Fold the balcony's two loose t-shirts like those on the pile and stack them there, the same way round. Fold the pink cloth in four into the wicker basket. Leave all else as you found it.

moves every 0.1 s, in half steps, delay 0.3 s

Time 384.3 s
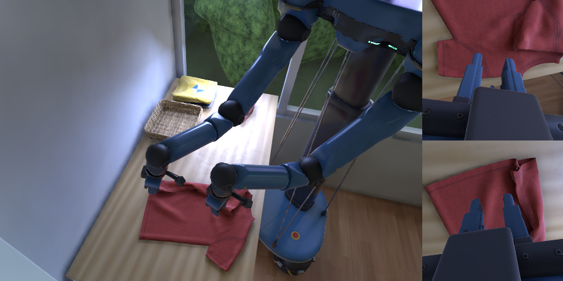C548 R454725379480597513513490599029e522674429 L514723360499600509557493582029e587688380

B519512544
R501498503 B514508532
B508504519
hold
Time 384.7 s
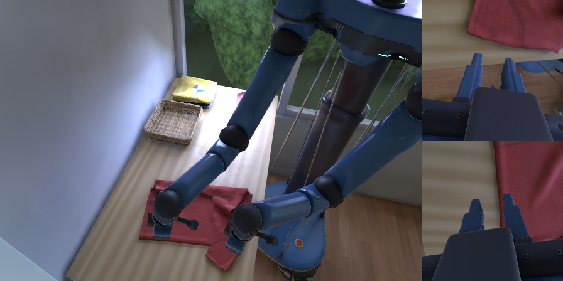C548 R465725342478597510497489599029e523674402 L527723332497600509544493590029e596688364

L500496507498500499500
hold
hold
hold
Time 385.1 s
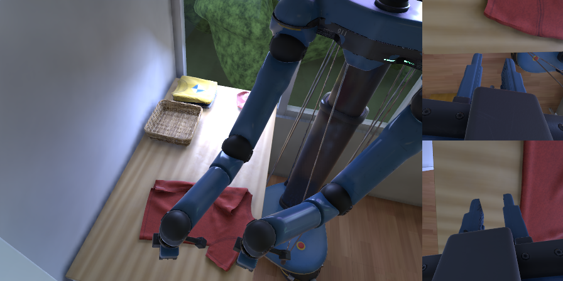C548 R468725335478597509494490599029e524674397 L530723328497600509541493591029e598688361

hold
hold
hold
hold
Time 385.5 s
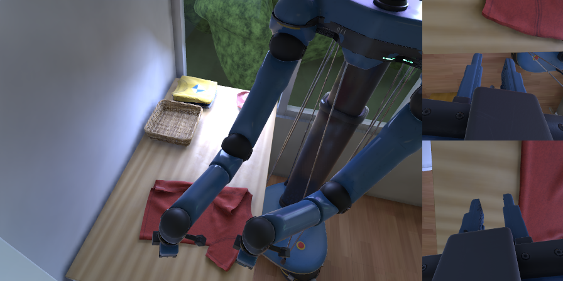C548 R468725335478597509493490599029e524674397 L531723328497600509541493591029e598688361

R502502501 L502502501
R500516500e500516500 L500516500e500516500
R500534500e500534500 L500534500e500534500
R500542500e500542500 L500542500e500542500
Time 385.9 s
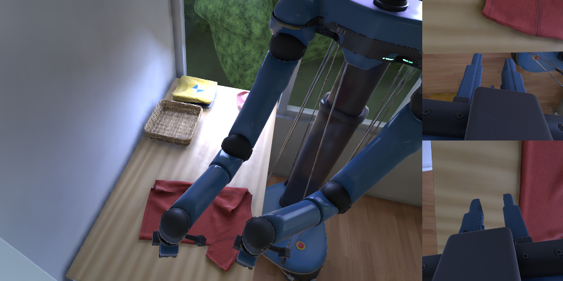C548 R468725335478597508494490599029e524674397 L530723328497600509541493591029e598688361

R498540499e500540500 L498540499e500540500
R500532500e500538500 L500532500e498538499
R502516501e500524500 L502516501e498522499
hold
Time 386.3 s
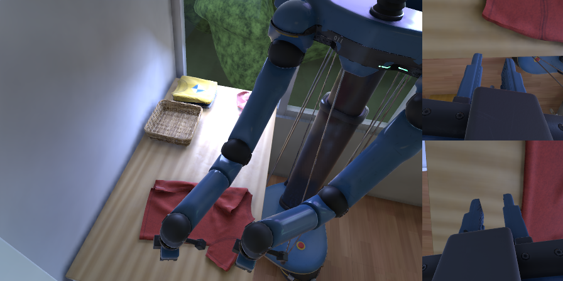C548 R468733335478597509494490599029e524680397 L530731328497600509541493591029e598694361

hold
hold
hold
R488506512 L491508504
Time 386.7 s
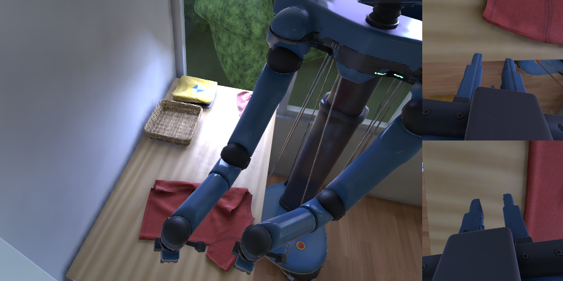C548 R468736335478597509494490599029e524685397 L530734328497600509541493591029e598699361

R475512525501500498500 L481514507499502497500
R461518537504502498500 L471520513500504496500
R453522546504502498500 L465524516500504496500
R448524550504502498500 L463528517500504496500
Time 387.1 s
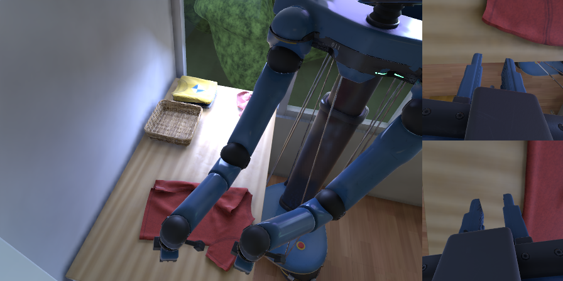C548 R466737337478597509493490599029e524685398 L529735328497600509541493591029e598699361

R447524552504502498500 L463528517499504497500
R448522550504502498500 L462526516499504497500
R451522550504502498500 L463526515500504496500
R459518540504502498500 L469522512499504497500
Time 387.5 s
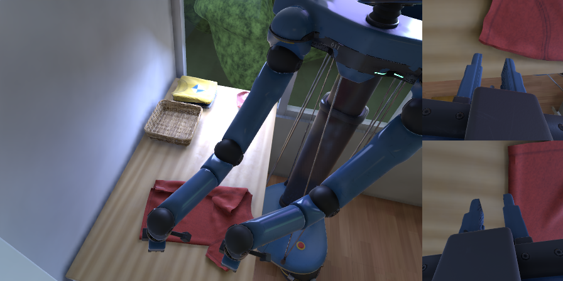C548 R454743348481597512495486599029e517685402 L520742332502600509544491589029e591693362

R472514530 L480514509
R486506515 L490506505500500500500
hold
hold
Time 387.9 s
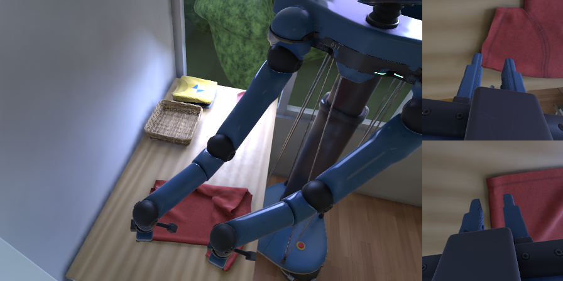C548 R446747357483597515496484599029e512683404 L514747335505599509546490588029e585688362

hold
hold
hold
R500506500 L500506500
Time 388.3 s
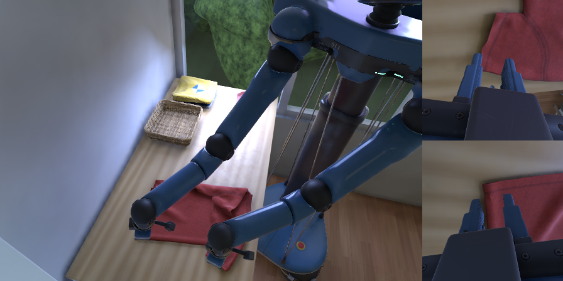C548 R445747358483597515496484599029e511683405 L513747335505599509546490588029e584686362

R500512500500502500500 L500514500
R497520501 L499522502500502500500
R497526501 L497526501
R499530502 L497528501
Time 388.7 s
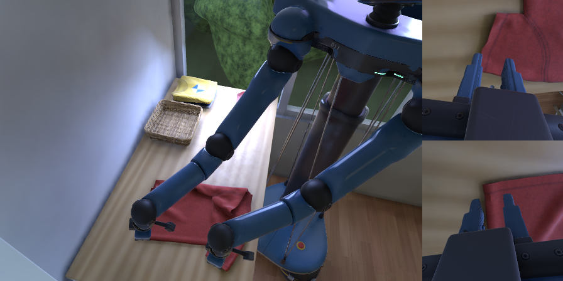C548 R445749358483597515496484599029e511682405 L513749335505599509546490588029e584686362

R497528501 L497528501
R497520501 L497522501500500500500
R499514502 L497514501
L500508500
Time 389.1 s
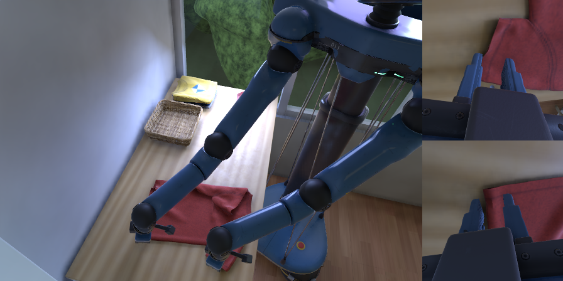C548 R444754358483597515497484599029e510680404 L513754335505599509546490588029e583685362

hold
R500500500
hold
hold
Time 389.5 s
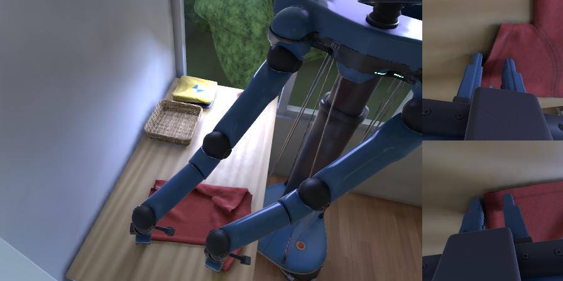C548 R444757358483597515497484599029e509678403 L512757335505599509546489588029e581683361

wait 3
R500502500 L500502500
R500504500
R499504502 L499502502
R499506502 L499504502
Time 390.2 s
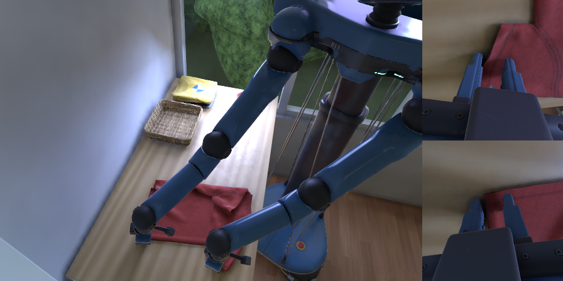C548 R444757358483597515497484599029e509678403 L512757335505599509546490588029e581683361

L500504500
R499506502500500500496 L500504500500500500495
R500506504 L501506503
R500504504500500500491 L501506503501500498490
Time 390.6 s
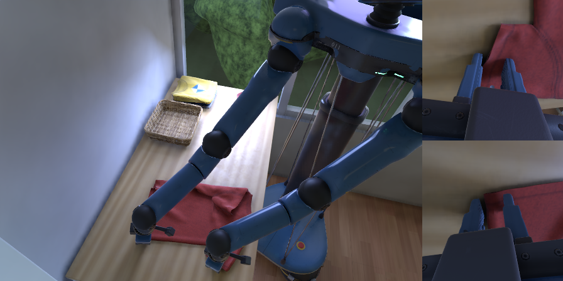C548 R444757358483597515497484599029e508677403 L512758335505599509546490588029e581683361

R499504506 L502506504
R499504506503500499494 L504506505501500498490
R499504506 L503506507500500500496
R499504506500500500495 L505506508500500500490
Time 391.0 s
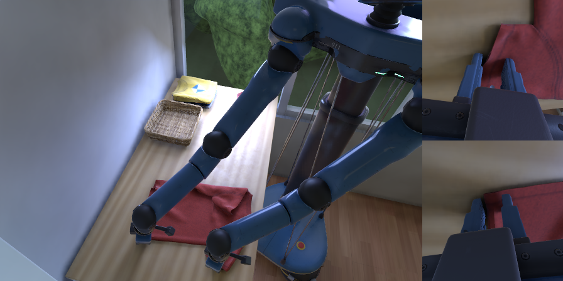C548 R444757358483597514496485599020e509678403 L513758335505599509546490588029e581683361

R500504507 L505504508
R499504506500500500497 L503506507501500498497
R499504506
R500504504 L502506504
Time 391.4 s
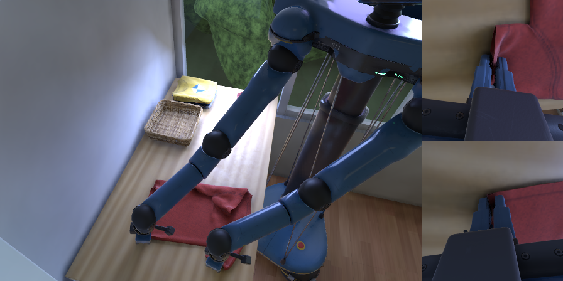C548 R444758359483597515496484599009e509678404 L513758336505600509546490588009e582684362

R500504504502500501495 L502504504
R500506504
L503506502
hold
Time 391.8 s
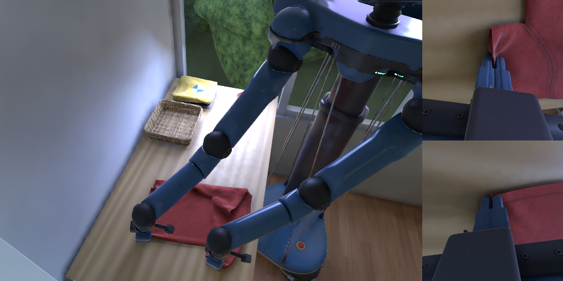C548 R443758360483597515496485599003e509680405 L513758337505599509546490588004e582685362

L502506501
hold
hold
hold
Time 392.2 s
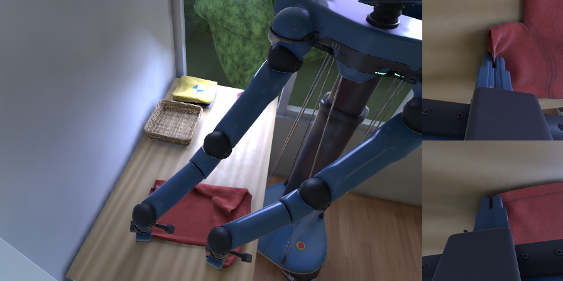C548 R443758360482597515496484599002e509680405 L513758337505599509546490588004e583685363

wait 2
R501504503 L502504501
R501500503498502499500 L501496506500498500500
R500492504 L502484508501494503500
R499484509497502501500 L501470514500492504500
R503476511 L502458520500490504500
R504474512496502502500 L504456524500490504500
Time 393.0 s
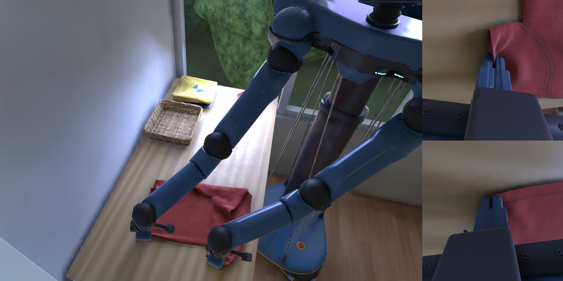C548 R443757361483597515497485599002e510681406 L513757338505599509545490589003e583686363

R502476513 L506460525500490504500
R502480513497502501500 L503464525501490503500
R502480513496502500500 L502466527501490503500
R501480514494502501500 L503468530500488504500
